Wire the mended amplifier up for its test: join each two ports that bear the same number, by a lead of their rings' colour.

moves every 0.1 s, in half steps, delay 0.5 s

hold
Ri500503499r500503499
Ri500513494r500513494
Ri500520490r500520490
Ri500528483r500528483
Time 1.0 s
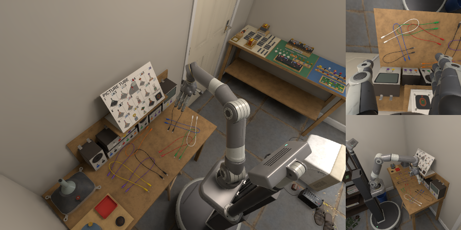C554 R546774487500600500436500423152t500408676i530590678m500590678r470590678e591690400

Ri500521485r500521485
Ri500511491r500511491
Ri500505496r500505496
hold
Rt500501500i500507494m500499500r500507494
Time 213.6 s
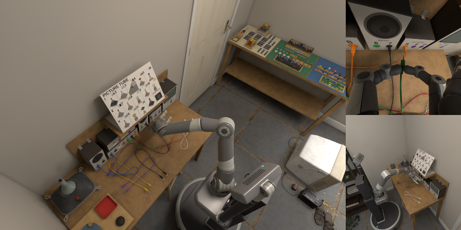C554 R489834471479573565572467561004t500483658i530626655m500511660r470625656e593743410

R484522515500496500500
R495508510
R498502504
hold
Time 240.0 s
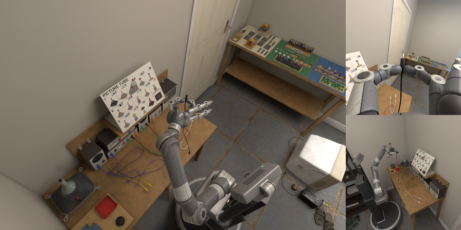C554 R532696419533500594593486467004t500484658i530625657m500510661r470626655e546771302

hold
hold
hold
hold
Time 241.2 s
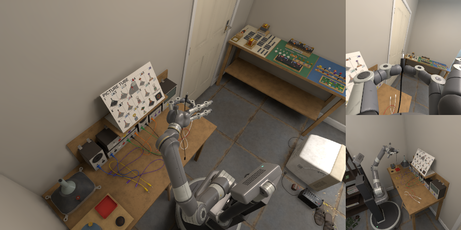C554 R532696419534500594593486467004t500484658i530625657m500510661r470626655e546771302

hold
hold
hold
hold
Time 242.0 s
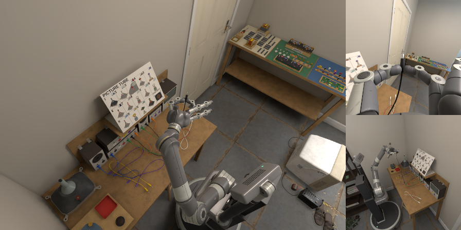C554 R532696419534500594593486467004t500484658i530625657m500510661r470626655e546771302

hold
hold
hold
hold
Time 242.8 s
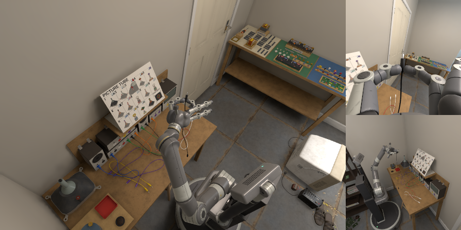C554 R532696419534500594593486467004t500484658i530625657m500510661r470626655e546771302

hold
hold
hold
hold
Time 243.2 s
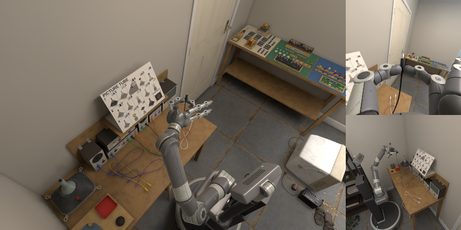C554 R532696419534500594593486467004t500484658i530625657m500510661r470626655e546771302

hold
hold
R500508500
R500518500
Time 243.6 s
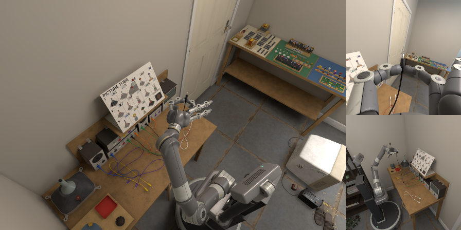C554 R532696419534500594593486467004t500484658i530625657m500510661r470626655e546771302

R500530500
R500538500
R500534500
R500524500
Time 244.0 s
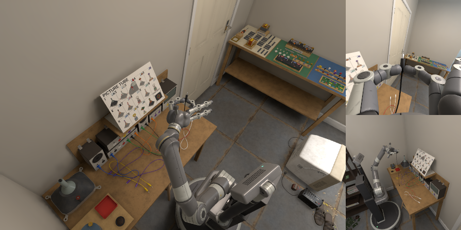C554 R532696419534500594593486467004t500484658i530625657m500510661r470626655e546771302

R501518501
R500516500
R500514500
R500512500
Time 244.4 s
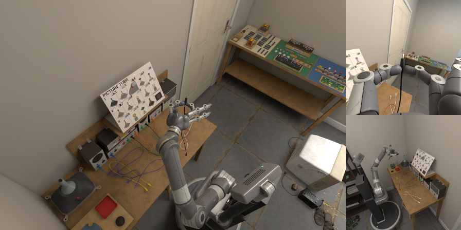C554 R532703419533499594593486467004t500484658i530625657m500510661r470626655e545775299

R501512501
R500514500
R500514500
R500514500
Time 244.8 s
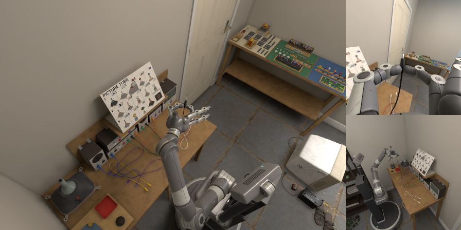C554 R532707419533500594593486467004t500484658i530625657m500510661r470626655e545778296

R500514500
R499512499
R490510498
R478512496496498501500
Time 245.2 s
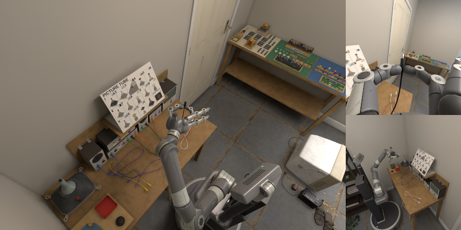C554 R532710419533500594593486467004t500484658i530625657m500510661r470626655e545780295

R456522494493492504500
R439530493490488507500
R429540497483486508500e515474502
R425546501477482510500e518466505
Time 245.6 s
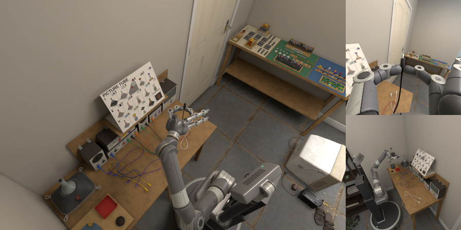C554 R531713419533500594593486467004t500484658i530625657m500510661r470626655e544782294

R428548501475480512500e517466509
R424548500476480509500e516466512
R424546500477480508500e514468512
R425548498479480506500e511472512
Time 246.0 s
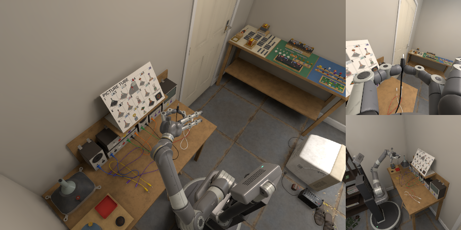C554 R520718418527507596596487474004t500484658i530625657m500510661r470626655e544782294

R428554495483482505500e507484507
R429558494487486504500
R434566493491488502500
R439574493494490503500
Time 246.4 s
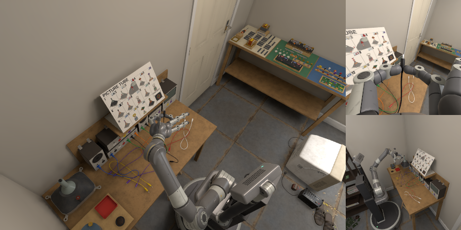C554 R503730417513525596599491489004t500484658i530625657m500510661r470626655e548775296

R446578495494488503500
R453580497491484502500
R458580498490482501500
R459582497489480502500
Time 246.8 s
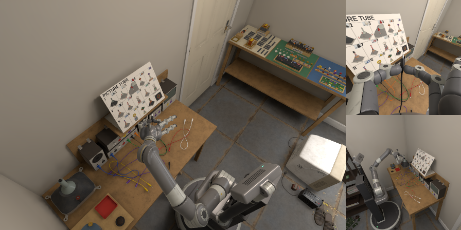C554 R487742416501537593600493502004t500484658i530625657m500510661r470626655e548772298

R459584497486480502500
R462582497486480502500
R460584498487480501500
R460584498486478499500e518474505
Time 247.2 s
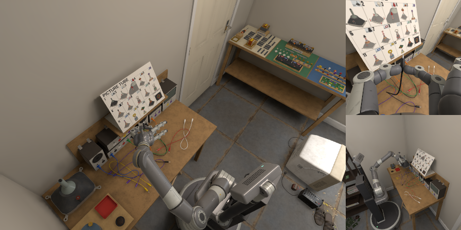C554 R475760415491542591599495512004t500484658i530625657m500510661r470626655e547777295

R462584497484478501500e516466512
R463582498484480501500e511466517
R462584497486480499500e506466524
R463584498485478498500e503464530
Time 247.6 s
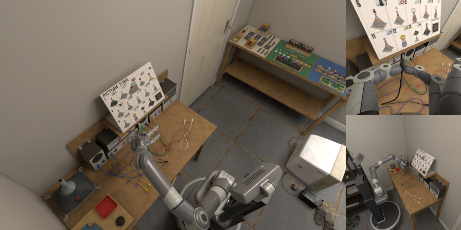C554 R467777414479549585597498525004t500484658i530625657m500510661r470626655e549777293

R463582498485478498500e498464537
R462582500486478497500e495462545
R460584498486478497500e492462553
R462582500486478497500
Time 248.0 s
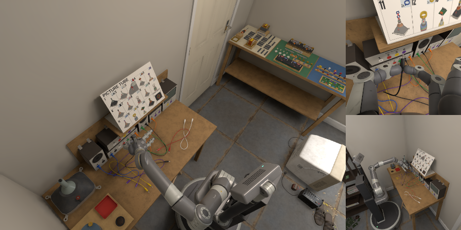C554 R456798413466558574591501541004t500483658i530625657m500510661r470626655e552771295

R462582500486478497500
R460584501486478497500
R459584502487478495500
R459580505489480497500
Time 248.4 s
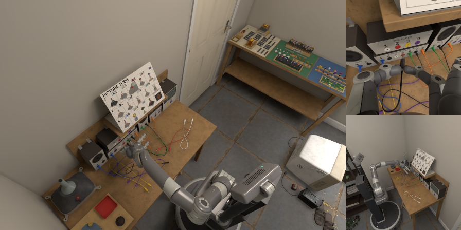C554 R447817412457567561584504555004t500484658i530625657m500510661r470626655e551765303

R459574508489482497500
R461564511492484497500
R471546513496490498500
R481526512497494500500
